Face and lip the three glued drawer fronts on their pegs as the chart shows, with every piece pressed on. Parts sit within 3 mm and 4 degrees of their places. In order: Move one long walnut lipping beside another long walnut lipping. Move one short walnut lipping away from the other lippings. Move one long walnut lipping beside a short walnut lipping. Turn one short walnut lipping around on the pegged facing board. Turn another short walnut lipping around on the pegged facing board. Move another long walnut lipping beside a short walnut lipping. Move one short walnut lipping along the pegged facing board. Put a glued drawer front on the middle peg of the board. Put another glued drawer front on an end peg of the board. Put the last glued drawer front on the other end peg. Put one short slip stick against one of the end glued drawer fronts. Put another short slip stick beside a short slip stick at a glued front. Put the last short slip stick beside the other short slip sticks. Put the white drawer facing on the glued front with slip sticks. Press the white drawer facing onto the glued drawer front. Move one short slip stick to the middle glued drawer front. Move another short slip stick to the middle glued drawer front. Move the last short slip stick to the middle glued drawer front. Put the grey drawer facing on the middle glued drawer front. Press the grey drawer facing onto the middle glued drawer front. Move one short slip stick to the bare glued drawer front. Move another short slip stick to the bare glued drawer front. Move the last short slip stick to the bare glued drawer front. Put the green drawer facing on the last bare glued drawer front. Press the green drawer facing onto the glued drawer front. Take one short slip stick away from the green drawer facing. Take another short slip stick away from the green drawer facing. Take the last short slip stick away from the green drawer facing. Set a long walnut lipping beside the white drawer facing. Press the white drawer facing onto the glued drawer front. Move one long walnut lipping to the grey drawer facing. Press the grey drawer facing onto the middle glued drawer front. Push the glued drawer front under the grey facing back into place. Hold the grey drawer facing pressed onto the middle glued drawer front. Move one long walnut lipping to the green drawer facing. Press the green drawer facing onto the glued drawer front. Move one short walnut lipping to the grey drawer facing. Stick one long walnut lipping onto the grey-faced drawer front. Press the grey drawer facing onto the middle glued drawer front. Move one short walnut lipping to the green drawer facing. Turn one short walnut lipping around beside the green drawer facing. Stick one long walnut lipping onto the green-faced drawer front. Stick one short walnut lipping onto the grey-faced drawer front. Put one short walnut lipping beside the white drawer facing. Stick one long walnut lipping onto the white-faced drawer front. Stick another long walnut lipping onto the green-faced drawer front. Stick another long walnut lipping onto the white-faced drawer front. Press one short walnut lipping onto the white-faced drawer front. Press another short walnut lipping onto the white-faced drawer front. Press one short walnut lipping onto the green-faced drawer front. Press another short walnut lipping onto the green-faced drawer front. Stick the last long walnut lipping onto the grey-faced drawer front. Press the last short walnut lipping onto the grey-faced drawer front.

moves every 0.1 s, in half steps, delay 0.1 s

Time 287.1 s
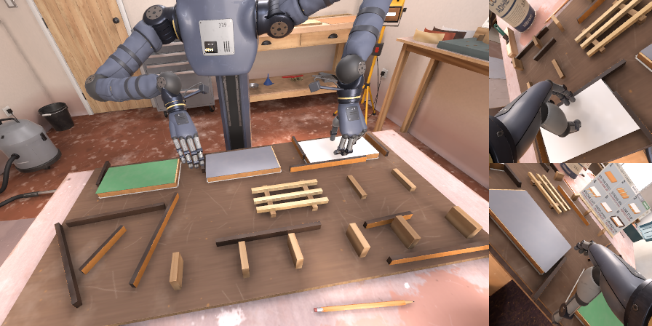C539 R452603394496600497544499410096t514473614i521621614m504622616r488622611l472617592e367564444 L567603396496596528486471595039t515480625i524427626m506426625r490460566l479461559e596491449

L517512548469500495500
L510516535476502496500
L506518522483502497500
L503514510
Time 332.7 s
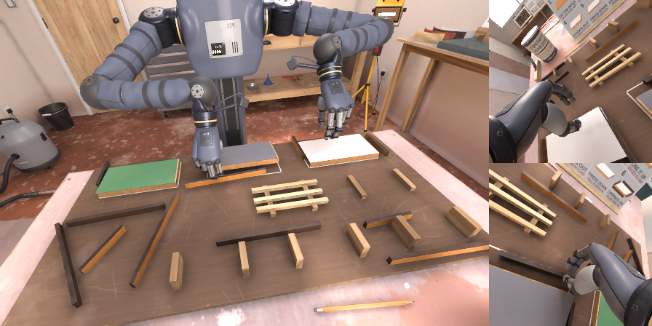C539 R473604372499597523504523403012t516535623i523562624m506561624r490540564l479539559e394553401 L554585389500600500485500599039t515480625i524426626m507426626r490460566l479461560e612539467

R475504499490478498500
R483502497493484499500
R490502498496492500500
hold
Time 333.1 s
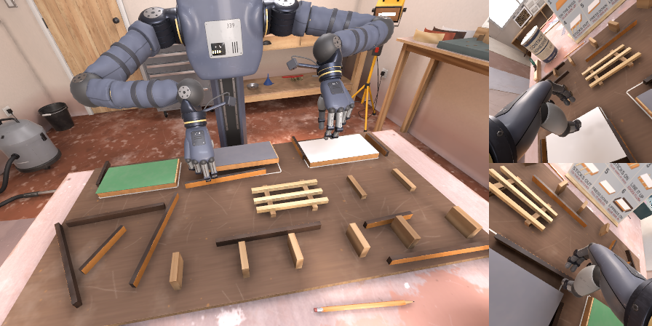C539 R468604371497599515519516403022t515529624i523565625m506565625r490540566l479539560e386552405 L554585389500600500485500599039t515480625i524426626m507426626r490460566l479461560e612539467

R500504500
hold
hold
hold
R504518498502498499500
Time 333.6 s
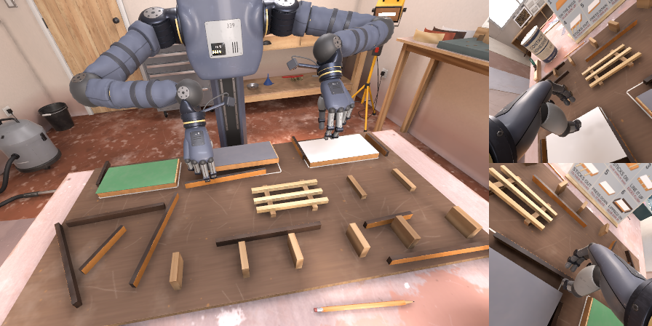C539 R468604371497599515519515403022t515529624i523565625m506565625r490540566l479539560e385552405 L554585389500600500485500599039t515480625i524426626m507426626r490460566l479461560e612539467

R505534497
R504538498
R502530499
R500518500
